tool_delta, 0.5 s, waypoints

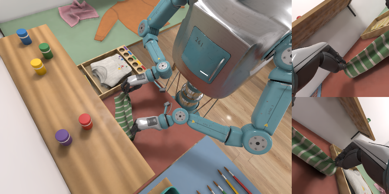R -13 770 491, -46 88 -11, -86 -47 -20, 0, tips 12 37 125, 21 48 125, 5 51 126. L 33 770 285, -46 88 -10, 86 47 19, 0, tips 16 -36 125, 21 -48 125, 3 -43 123. Base. Camera 866, 10 85 52, 99 -11 0

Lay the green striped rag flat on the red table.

R500428507496499500500t507531486i497482491m500489494 L500574507504500500500t503471487i497521490m502506496
